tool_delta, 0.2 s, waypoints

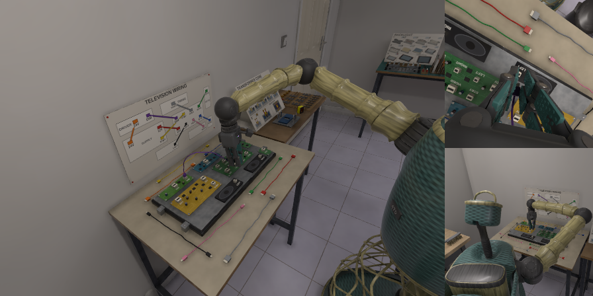R 17 566 748, 11 99 -5, -41 0 -91, 13. Base. Camera 718, -4 55 83, 100 7 0

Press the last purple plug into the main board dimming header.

R441471480500490509491 B500500500
